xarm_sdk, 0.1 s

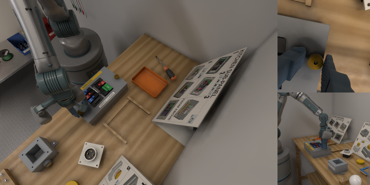R 428 -279 83, -1 -11 -99, -7 -99 11, 33. Base. Camera 781 -261 713, -30 34 -89, 76 65 -1
arm.set_servo_cartesian([428.4, -278.9, 83.1, 173.9, 0.2, -4.1])
arm.set_gripper_position(312)
base.move(0.0, 0.0, 0.0)

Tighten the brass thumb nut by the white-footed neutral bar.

arm.set_servo_cartesian([435.2, -277.9, 82.9, 173.9, 0.2, 23.9])
base.move(0.1, -0.1, 0.0)
